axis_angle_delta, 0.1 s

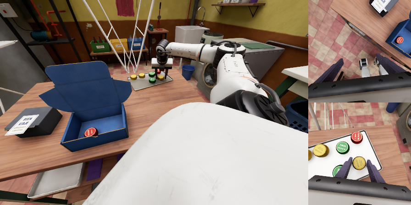R 451 -690 824, 22 -38 -90, -86 -51 0, 56. L 441 155 1000, 0 0 -100, 0 -100 0, 128. Base. Head -57 43. Camera 115 -70 1215, 40 -61 -68, -84 -54 0

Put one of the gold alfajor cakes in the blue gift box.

right position: 0.0 0.0 0.0; rotation: 0.50 -0.81 -0.30 0.5; gripper: 5.3
left position: 0.0 0.0 0.0
